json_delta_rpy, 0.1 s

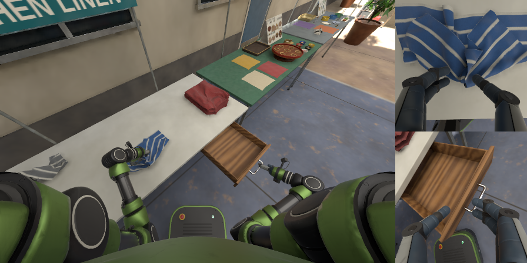R 380 -397 866, 61 10 -79, -19 -94 -27, 40, tips 0 -29 145, 12 28 147, -12 28 147. L 428 340 875, 22 17 -96, 62 -79 0, 40, tips 0 29 146, 12 -28 146, -12 -28 146. Base. Head 0 55. Camera 104 0 1621, 57 0 -82, 0 -100 0

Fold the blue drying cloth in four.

{"right": {"position": {"x": 9.7, "y": 13.6, "z": 2.6}, "rotation": {"roll": -1.7, "pitch": 0.9, "yaw": 2.8}}, "left": {"position": {"x": -2.1, "y": 10.0, "z": 2.7}, "rotation": {"roll": 0.8, "pitch": 0.1, "yaw": -0.5}}}
